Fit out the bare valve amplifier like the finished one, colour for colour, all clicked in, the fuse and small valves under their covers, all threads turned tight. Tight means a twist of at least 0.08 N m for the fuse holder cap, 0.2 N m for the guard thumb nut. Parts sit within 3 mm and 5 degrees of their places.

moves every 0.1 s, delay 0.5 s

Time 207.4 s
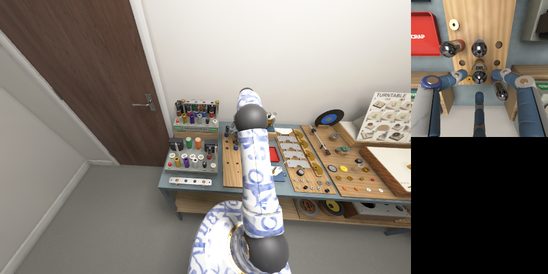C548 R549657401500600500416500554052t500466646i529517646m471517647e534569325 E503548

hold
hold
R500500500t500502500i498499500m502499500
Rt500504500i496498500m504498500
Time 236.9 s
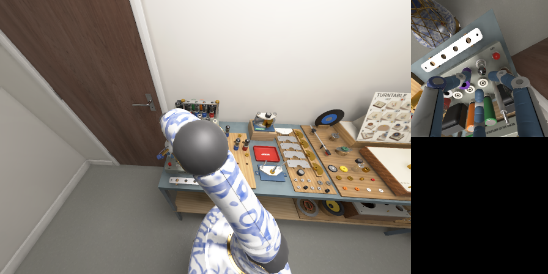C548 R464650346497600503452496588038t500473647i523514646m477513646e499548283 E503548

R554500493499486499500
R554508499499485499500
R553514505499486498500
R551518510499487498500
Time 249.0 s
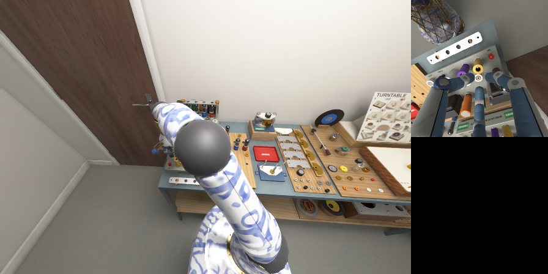C548 R459639347500600500445499584020t500483647i517510647m484509647e500547283 E503548

R491528500500510500500t500509495i489493493m511494493
R492536500t500499501i501501501m498501501
R496534500
R499525500
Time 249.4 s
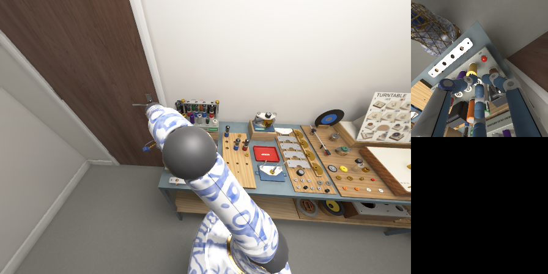C548 R452643347500600500468500595006t500489646i510506645m490506645e494551283 E503548

R500514500t500498501
R500506500i501500501
hold
hold
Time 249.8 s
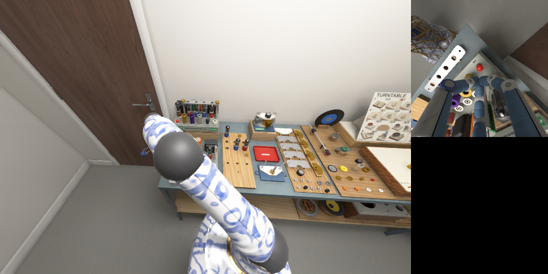C548 R448656347501600500481500598001t500491645i508504644m493504644e488557285 E503548

hold
hold
R501507500
R501514499
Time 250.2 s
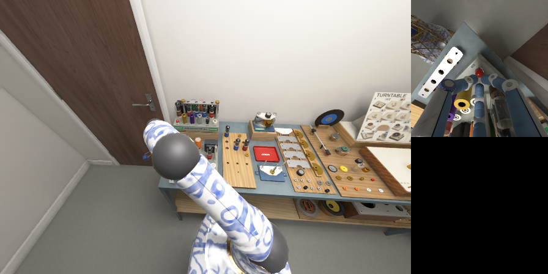C548 R448662347500600500480500598008t500488647i511506647m490506646e486560287 E503548

R500514499
R500510499
hold
R500502500
hold
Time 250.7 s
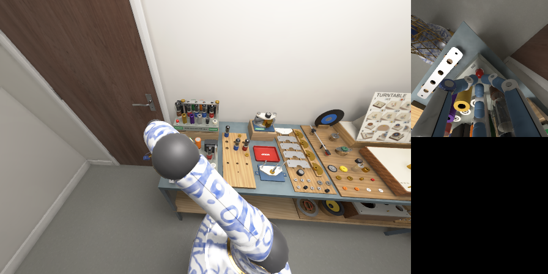C548 R448664347500600500480500598008t500488647i511506647m490506646e486560287 E503548

Rm500500501
hold
R501505500
R501510500
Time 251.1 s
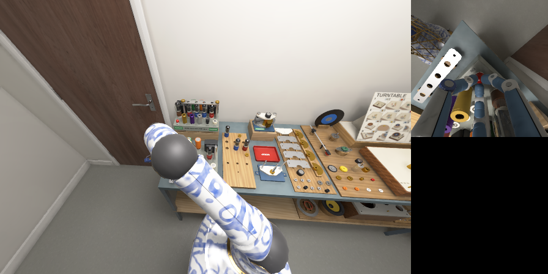C548 R448667347500600500480500598008t500488647i510506647m490506646e484562288 E503548

R501513500i500501500
R501515500
R501515500m499501501
Ri500501502
Rt500504498i495498498m505498498
R500505501t500508496i489494494m512494494
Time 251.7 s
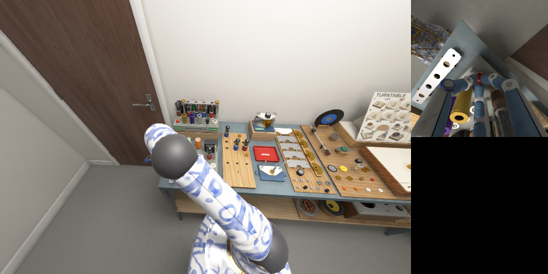C548 R448668347499600501480499598008t500488647i511505646m490505646e484562289 E503548

Rt500510496i489495494
R500505500t500510496i488494494m513494494
R500510500t500510495i487494493m514493493
R500515500t500511495i485493492m515492492
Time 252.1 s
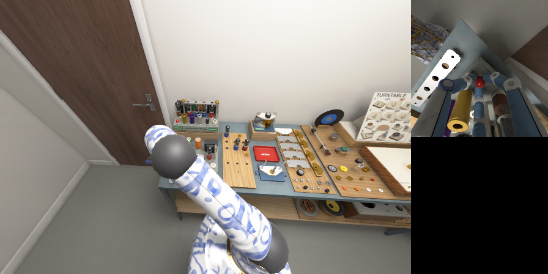C548 R448670347500600500480500598015t500486647i514507648m486507648e484563289 E503548

R500516500i485492492m516492492
Rt500512494i484491491m517491491
Rt500512494i483491491
Rt500513494i482490490m519490490
R499514499t500514493i481490489m519490489
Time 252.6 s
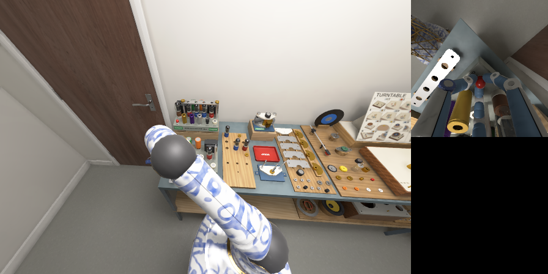C548 R448671347500600500480500598013t500487647i514507647m487507647e483563289 E503548

R499507499t500515493i480489489m520489489
R499500499t500515492i479489488m521488487
R499493499t500516492i478488487m522488487
R499488499t500517491i477487486m524487485e500496495
R499488500t500517490i476486484m525487483
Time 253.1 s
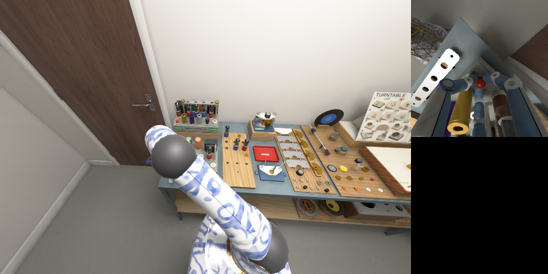C548 R448671348500600501480499598012t500488646i514507646m487507646e483564290 E503548

Rt500518489i475486483m526486482
Ri474485482m527487482
Rt500517490i476486484m525489484
Rt500516491i477486485m524490485
